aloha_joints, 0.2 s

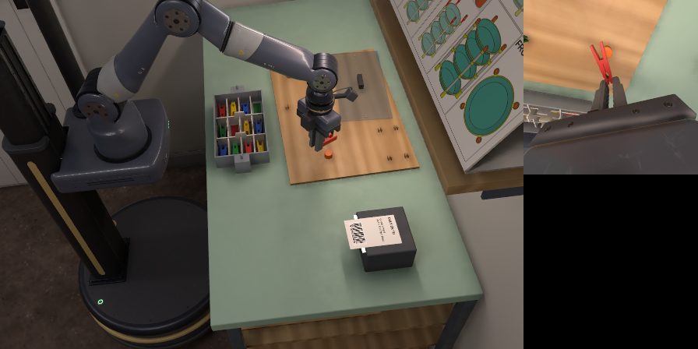R joints 12 50 64 -4 69 137, 585 -129 920, -7 -6 -100, 54 -84 1, 10. Torso joints 494. Base. Camera 458 -1029 1922, -1 63 -77, 99 -8 -8
[0.211, 0.867, 1.125, -0.078, 1.209, 2.386, 0.09, 0.494, 0.000, 0.000, 0.000]

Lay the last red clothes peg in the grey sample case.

[0.169, 0.790, 1.257, -0.127, 1.181, 2.302, 0.08, 0.494, 0.000, 0.000, 0.000]
